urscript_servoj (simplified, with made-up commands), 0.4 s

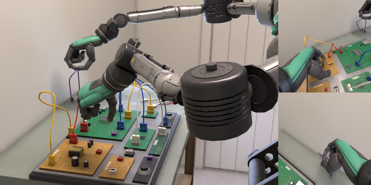R joints 92 40 -93 63 102 -32 6, 716 -178 147, 12 34 -93, 95 24 21, 0, tips 18 39 106, 20 52 108, 6 45 63, -10 43 57, -22 42 51. L joints 79 58 -82 116 49 -56 80, 530 114 124, 4 -36 -93, -100 -9 -1, 26, tips 15 -18 124, 15 -75 125, 6 -44 74, -10 -40 66, -21 -39 60. Torso joints 248. Base. Camera 183 1012 514, 25 -91 -32, -97 -26 0
right: servoj([1.6093, 0.6911, -1.6300, 1.1001, 1.7738, -0.5554, 0.1130])
right: rq_move(255)
right: set_thumb([0.018, 0.039, 0.106])
right: set_index([0.020, 0.052, 0.108])
right: set_middle([0.006, 0.045, 0.063])
right: set_ring([-0.010, 0.043, 0.057])
right: set_little([-0.022, 0.042, 0.051])
left: servoj([1.3827, 1.0056, -1.4280, 2.0254, 0.8528, -0.9731, 1.3951])
left: rq_move(185)
left: set_thumb([0.015, -0.018, 0.124])
left: set_index([0.015, -0.075, 0.125])
left: set_middle([0.006, -0.044, 0.074])
left: set_ring([-0.010, -0.040, 0.066])
left: set_little([-0.021, -0.039, 0.060])
set_torso([0.248])
set_base([0.000, 0.000, 0.0000])

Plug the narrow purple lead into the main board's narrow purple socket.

right: servoj([1.5341, 0.7794, -1.3178, 1.0433, 2.1551, -0.7928, -0.5804])
right: rq_move(254)
right: set_thumb([0.018, 0.046, 0.102])
right: set_index([0.021, 0.045, 0.103])
right: set_ring([-0.010, 0.043, 0.056])
right: set_little([-0.021, 0.042, 0.051])
left: servoj([1.3846, 1.0064, -1.4270, 2.0271, 0.8539, -0.9754, 1.3949])
left: rq_move(184)
left: set_index([0.015, -0.075, 0.126])
left: set_ring([-0.010, -0.040, 0.067])
left: set_little([-0.020, -0.039, 0.060])
set_base([0.000, 0.000, 0.0003])
